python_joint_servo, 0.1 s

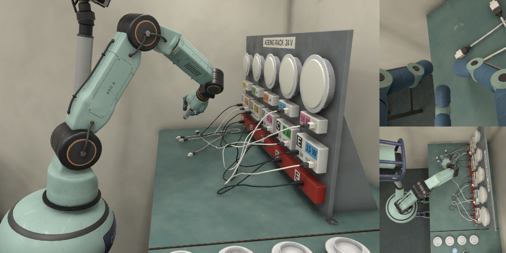R joints -32 19 99 -127 -63 -127, 318 427 946, -37 69 -62, 43 -46 -78, 26, tips 0 -21 147, 18 11 147, -18 10 146. Torso joints 128. Base. Camera 250 -815 1252, 6 96 -29, 100 -7 -4
arm.servo_j([-0.553, 0.328, 1.720, -2.209, -1.093, -2.213])
arm.gripper.move(0.026)
arm.move_thumb(0.000, -0.021, 0.147)
arm.move_index(0.018, 0.011, 0.147)
arm.move_middle(-0.018, 0.010, 0.146)
torso.move(0.128)
base.move(0.000, 0.000, 0.000)

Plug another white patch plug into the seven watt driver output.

arm.servo_j([-0.580, 0.459, 1.527, -2.341, -1.283, -2.239])
arm.move_middle(-0.019, 0.011, 0.147)
